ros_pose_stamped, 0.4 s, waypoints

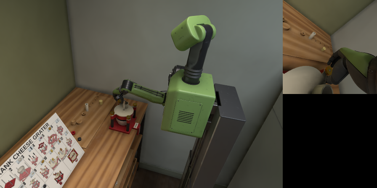R 449 -407 999, -13 -23 -96, 83 -55 3, 38, tips 15 20 124, 24 73 125, 6 73 126, -10 40 66. Base. Camera 125 710 1849, 13 -82 -56, -97 -21 9
pose: {position: {x: 0.4487, y: -0.4071, z: 0.9993}, orientation: {x: 0.875, y: 0.466, z: -0.112, w: 0.074}}
gripper: {position: 0.0375}
thumb: {thumb_x: 0.0146, thumb_y: 0.0204, thumb_z: 0.1241}
index: {index_x: 0.0235, index_y: 0.0730, index_z: 0.1254}
middle: {middle_x: 0.0064, middle_y: 0.0728, middle_z: 0.1255}
ring: {ring_x: -0.0100, ring_y: 0.0402, ring_z: 0.0661}
base: {forward: 0.0000, left: 0.0000, turn_left: 0.000}

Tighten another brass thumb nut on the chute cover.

pose: {position: {x: 0.4491, y: -0.4072, z: 0.9982}, orientation: {x: 0.875, y: 0.465, z: -0.110, w: 0.074}}
gripper: {position: 0.0259}
thumb: {thumb_x: 0.0154, thumb_y: 0.0267, thumb_z: 0.1248}
index: {index_x: 0.0235, index_y: 0.0680, index_z: 0.1254}
middle: {middle_x: 0.0064, middle_y: 0.0659, middle_z: 0.1256}
ring: {ring_x: -0.0100, ring_y: 0.0403, ring_z: 0.0657}
